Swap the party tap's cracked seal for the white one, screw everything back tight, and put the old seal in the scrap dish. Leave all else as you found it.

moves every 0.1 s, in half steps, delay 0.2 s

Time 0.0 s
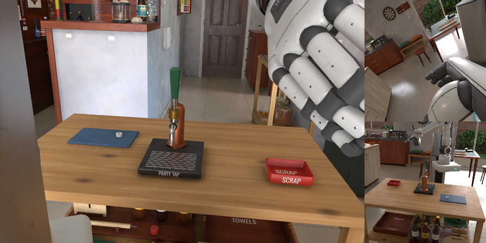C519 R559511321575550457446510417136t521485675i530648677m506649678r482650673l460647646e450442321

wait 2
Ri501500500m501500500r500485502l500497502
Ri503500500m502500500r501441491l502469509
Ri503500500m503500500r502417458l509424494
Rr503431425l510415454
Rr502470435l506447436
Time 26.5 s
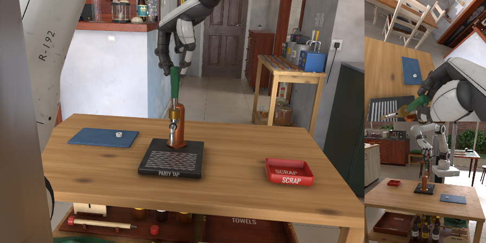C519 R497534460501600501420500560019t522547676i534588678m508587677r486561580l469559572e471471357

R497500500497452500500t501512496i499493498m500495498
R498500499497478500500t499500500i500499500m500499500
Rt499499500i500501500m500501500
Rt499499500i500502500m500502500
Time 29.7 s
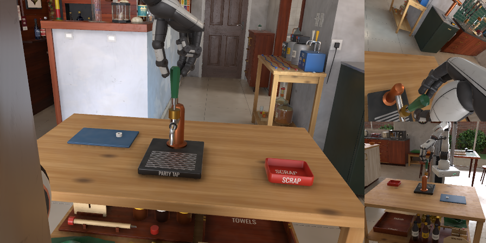C519 R496534460499600501582501558034t522539676i533594678m509594678r486557594l470555584e451460336

R499500502497586497500
R499500502497582497500
R500500500497580500500i500499500m500499500
R500502500497574500500t500504501i500494500m500494500
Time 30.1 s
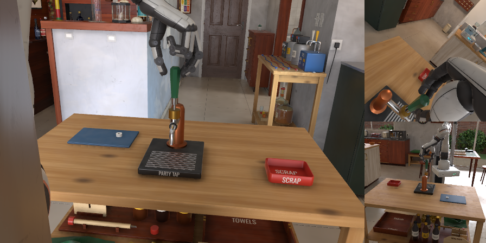C519 R496534460500600501600500498034t522539676i533594678m509594678r486557594l470555584e451465353

R501502498497568500500
R501502498497560500500t500505500i500494500m500494500
R498500499499538502500t500506499i500499499m500500499
R498502499499516502500t500506499
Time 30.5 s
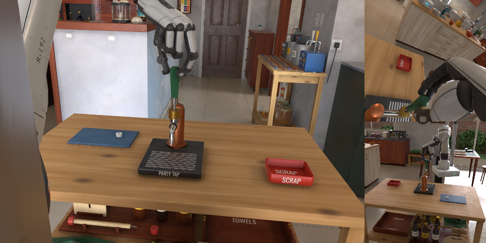C519 R496534461501600501584500445027t522541677i534590679m509590679r486557594l470555584e454476372

R497500497t499500500i500498500m500498499
Rt500508498i499492499m499492498r500500499l501500499
R498498496499498502500t501518494i498487497m499487496r500500496l501501496
R498498496499478502500t503529489i497483494m499484493
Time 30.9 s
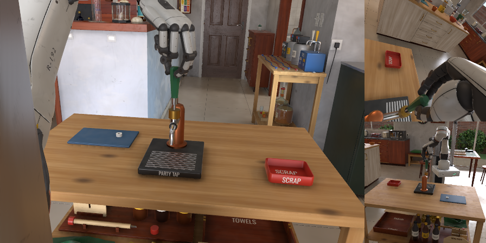C519 R496534461501600500573500431024t522545677i534590678m509591678r486557594l470555584e455481378

R497498497500454500500m500486494r500500496l501501496
R497496497502442501500i497484495r500500496l501501497
R497496497502432501500r500500496l501501497
R497496497503424500500r500501496l500501497
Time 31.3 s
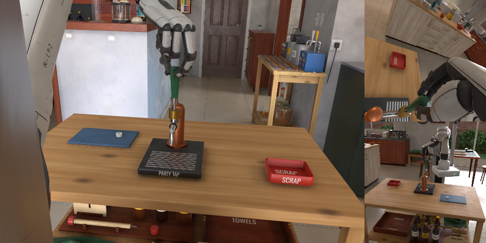C519 R496534461500600499583499444020t522546676i534588678m509587677r486557589l470556580e454477373

R495496496503422500500r500501496l500500497
R497496495502416501500r500501496l500501497
R498496496503414503500
R498496496503412503500r499501497l500501498
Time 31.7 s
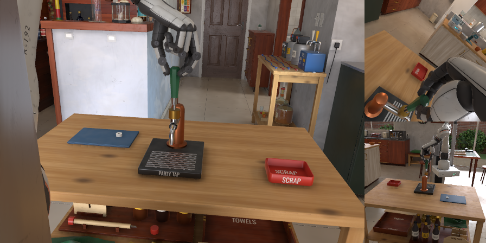C519 R496534460500600499600500496020t522546676i534588678m509587678r486558584l470558576e451466355

R498496496504414501500
R497496495504424501500r499502498l500501498
R498496496503432503500
R498496496503440503500
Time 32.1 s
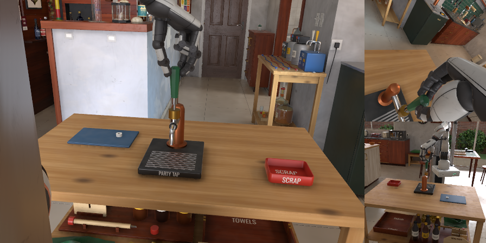C519 R496534460500600498582501558020t522546676i534588678m509587677r486559581l469559573e451461338

R498496496503444503500
R500496497502446501500
R500496497502448501500
R500496497502448501500
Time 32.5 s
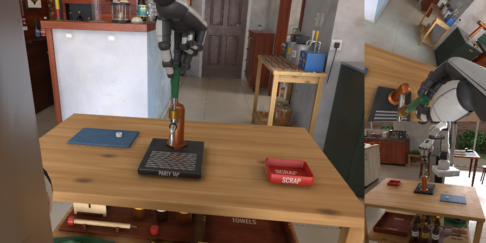C519 R497534460500600499546501589020t522546676i534588678m509587678r486560580l469559572e452460332

R500496497500446503500
R500496497500446503500
R500498497500442503500
R500498497500438503500
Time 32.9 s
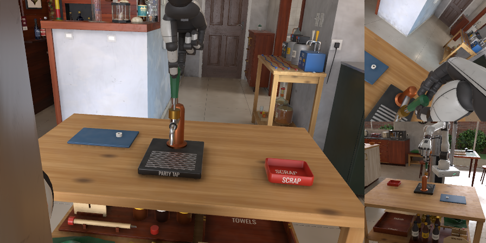C519 R497534460501600500507500600020t522546676i534588678m509587678r486560580l469559572e455460335

R501498498499432502500
R501498498499428502500
R501498498499424502500
R500498500499420502500
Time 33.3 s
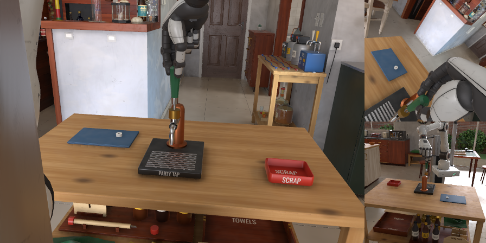C519 R497534460501600500461500592020t522546676i534588678m509587677r486560580l469559572e462463343

R500498500496418502500
R500498500496422502500
R500498500497430500500
R498500499497442500500t501520494i498488496m499491497
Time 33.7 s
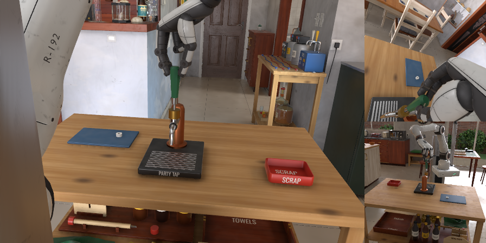C519 R497534460501600501416500554020t522546676i534588678m509587677r486560580l469559572e473472359

R498500499497464500500t500506499i499496499m500497499
R498500499497486500500t500499500i500501500m500501500
Rt500499500i500501500
Rt500499500i500502500m500502500
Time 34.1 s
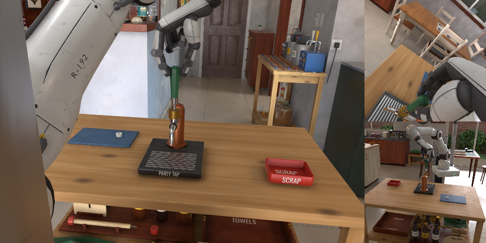C519 R497534461500600501401500514021t522545676i534588678m508587678r486560580l469559572e479484372

Rt500498500i500502500m500502500
R500498497t500495500i500506500m500505500r500499502l500499502
Ri500504500m500505500l500498505
Rm500503500r500498509l501496506
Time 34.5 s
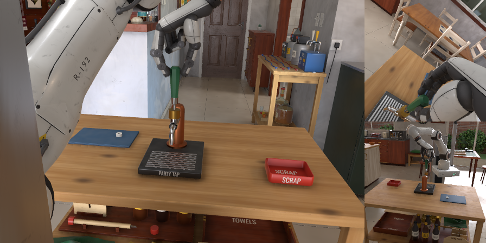C519 R497534461500600500401500513026t522543677i534590679m509590678r486560580l469559572e480485374

Rr500499506l501498507
R498498496498518499500r500499504l501500505
R498498496500544500500r500500503l500501504
R498496496501562498500r500500503l501500502
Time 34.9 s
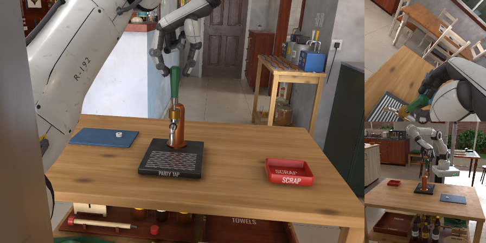C519 R497534461500600500401500513034t522539677i534594679m509594678r486558587l469556579e480485374

R498494496503574500500r500500503l501500502
R497494495503580500500r500500503l501499502
R498494493504582498500r500500503
R497494495505582497500r500499502
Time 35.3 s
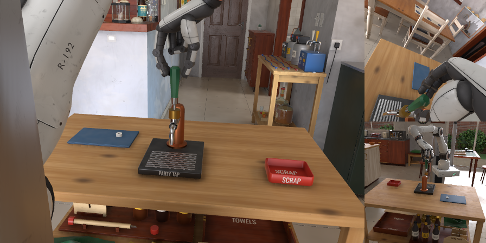C519 R497534461500600498415501552034t522539677i534594679m509594678r486558591l469556583e474474362

R495494496505578497500
R497494497503572497500
R497496497503568497500
R496496499503562497500
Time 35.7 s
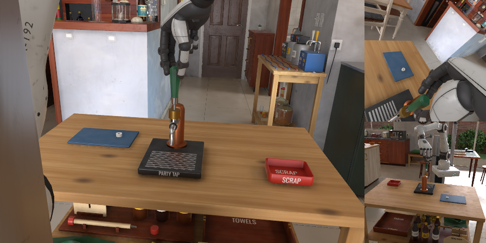C519 R497534460499600499460501592034t522539677i534594679m509594678r486557593l470555585e463464345

R496496499503556497500
R497496500503556497500
R496496499503552497500
R496496499501552496500
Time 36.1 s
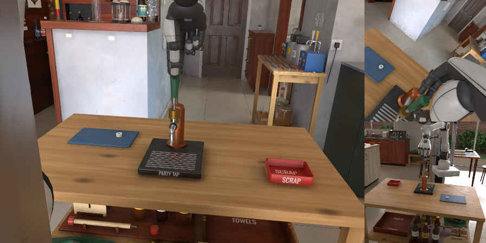C519 R497534460499600499506501600034t522539677i534594679m509594678r486557593l470555585e455461335

R496496499500552497500
R497498500500554497500
R497498500500558497500
R497498500500560497500
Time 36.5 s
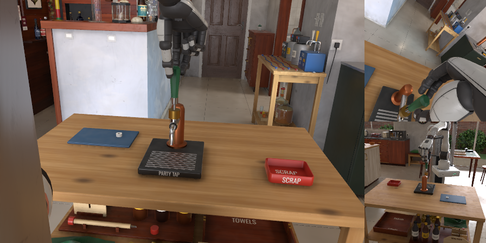C519 R496534460499600500545501589034t522539677i534594679m509594678r486557593l470555585e452460332

R499498502500568497500
R499498502498578499500
R497498503497582497500
R499500502497586497500
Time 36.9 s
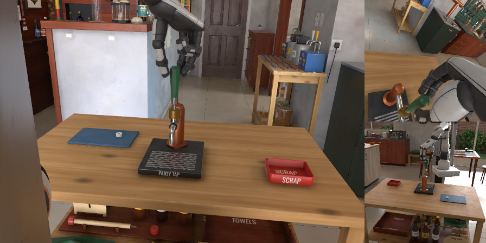C519 R496534460499600501580500559034t522539677i534594679m509594678r486557593l470555585e451460336

R499500502498586499500
R499500502498582499500
R500500500496580499500
R500502500497576500500t500505500i500493499m500495500
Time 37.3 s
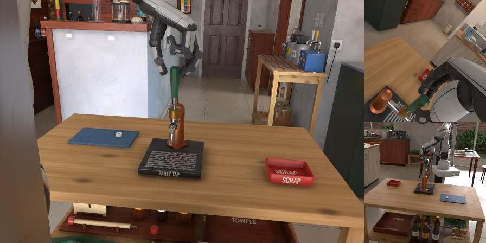C519 R496534460500600501600500500034t522539677i534594679m509594678r486557593l470555585e451465352

R500502500497568500500
R501500498497560500500i500494500m500495500
R498502499499542502500t499504500i500501500m500495500
Rt499504500m500499500
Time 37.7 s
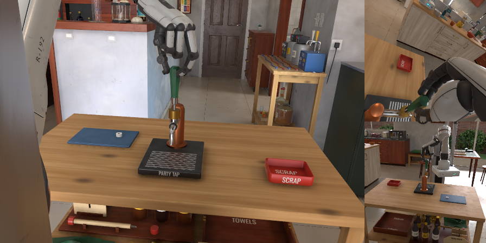C519 R496534461501600501584500446027t522542677i534590678m509591678r486557593l470555585e453476372

Rt500504500m500500499
R498498499499500502500t501506498i499493499m500495498r500500499l500500499
Rt502517495i498487497m500489496r500501496l501501497
R500498497t502522492i498484496m499486495r500500496l501501496
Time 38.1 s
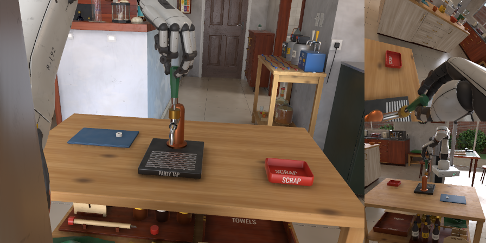C519 R496534461500600501573500432024t521545677i534591678m509590678r486557593l470555585e455481378

Ri498486496r500500496l501501496
R500498497500482500500t502525491i497485495m499487494r500500496l501501496
R500496497500458500500t503527491i497484495r500501496
R498496496500444500500t503524492i497486496m500489496r500501496l500501497
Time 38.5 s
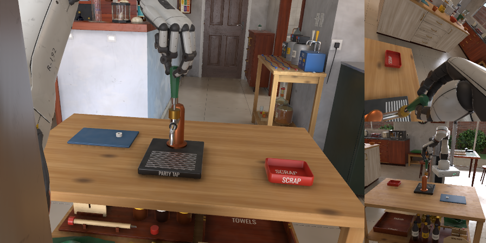C519 R496534461500600500573500432020t522547676i535588678m508587678r486557589l470557580e455482378

R497496497502434501500t503527490i497485495m500488495r500501496l500501497
R497496497503426500500r500501496l500501497
R498496496503422500500r499501496l500501497
R498496496503416500500r499501497l500501497
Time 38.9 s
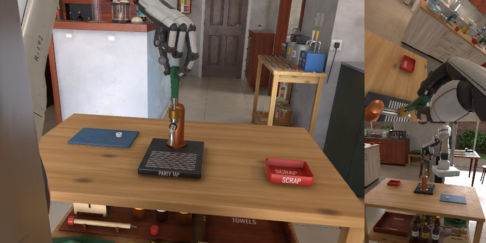C519 R496534461500600499594500465019t521547676i534588678m508587678r486558584l470558576e453472366

R498496496502412501500
R498496496503412503500r500502499
R498496496504416501500
R498496496504420501500
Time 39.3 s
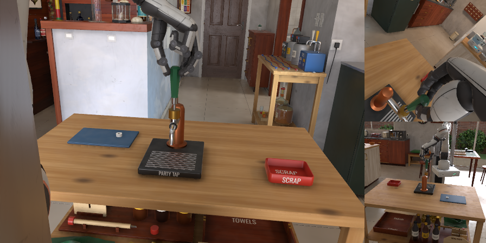C519 R496534460500600498596500527019t521547676i534588678m508587677r486559580l469559573e451463346

R500496497503432503500
R500496497503440503500
R500496497502442501500
R498496499502446501500
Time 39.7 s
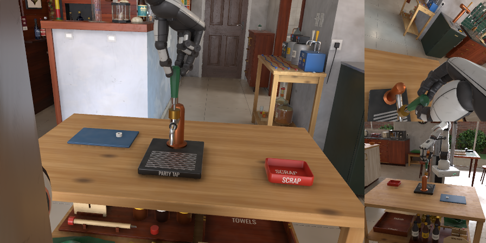C519 R496534460500600499565501576019t521547676i534588678m508587677r486560580l469559572e451460334

R500496497502448501500
R500496497503448503500
R500496500500448503500
R500496500500446503500
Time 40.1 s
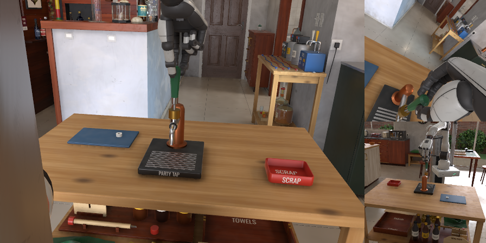C519 R497534460501600499528500596019t521547676i534588678m508587677r486560580l469559572e453460332

R501496498500442503500
R500498497499440502500
R500498500499434502500
R500498500499428502500
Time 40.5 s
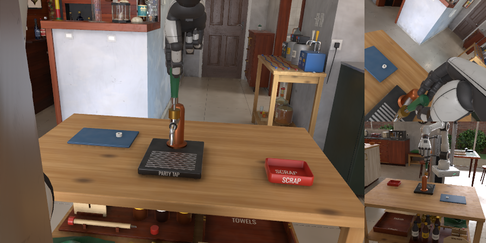C519 R497534460500600500487500599019t521547676i534588678m508587677r486560580l469559572e457461338

R500498500499422502500
R500498500499420502500
R500498500499420502500
R500498500499422502500
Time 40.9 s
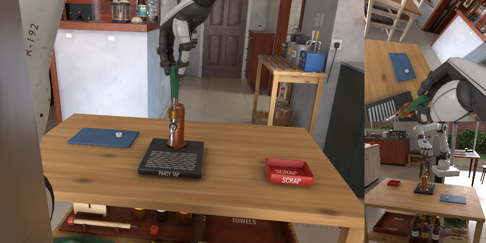C519 R497534460501600500437500578019t521546676i534588678m508586677r486560580l469559572e467467350

R498498499496428502500
R497498500494438500500t502521493i498488496m500492496
R497498500496462499500t500507498i499496499m500497499
R497500497497486500500t500499500i500501500m500501500
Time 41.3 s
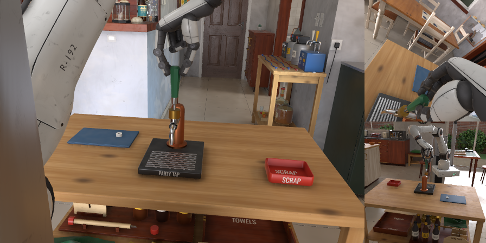C519 R497534461500600502405500530019t522546676i534588678m508587677r486560580l469559572e477479367

R498500496497496500500t499499500i500501500
Rt499499500i500502500m500503500
Rt500499500i500502500m500502500
Rt500496500i500505500m500505500r500499502l500499502
